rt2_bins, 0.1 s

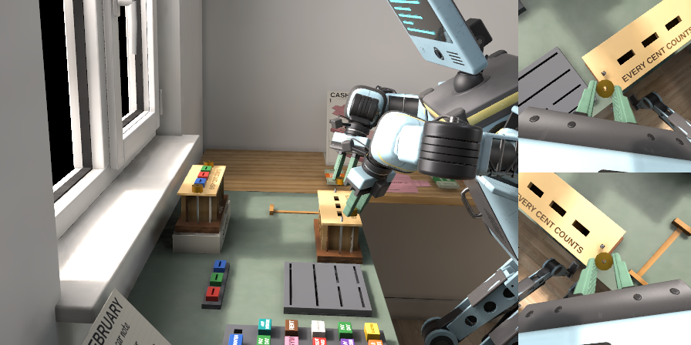R 411 -150 141, 28 36 -89, 79 -62 0, 27. L 405 125 145, 30 -33 -89, -74 -67 0, 27. Base. Camera 572 1526 634, 4 -96 -28, -100 -5 2

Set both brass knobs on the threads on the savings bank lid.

0 128 128 128 128 128 128 255 130 126 127 128 128 128 255 128 128 128
